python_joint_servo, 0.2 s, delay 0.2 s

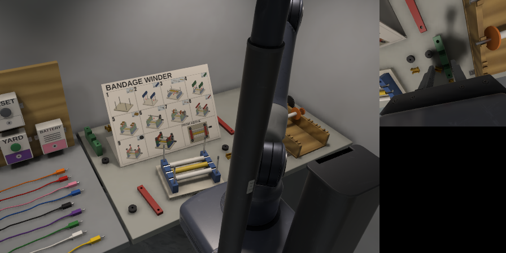R joints 39 43 94 0 43 -38, 397 -273 93, 0 0 -100, -1 -100 0, 42. Torso joints 582. Base. Camera -409 462 851, 71 -39 -59, -46 -89 4
arm.servo_j([0.682, 0.750, 1.643, 0.001, 0.751, -0.671])
arm.gripper.move(0.042)
torso.move(0.582)
base.move(0.000, 0.000, 0.000)

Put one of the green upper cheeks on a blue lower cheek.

arm.servo_j([0.693, 0.772, 1.627, 0.007, 0.738, -0.723])
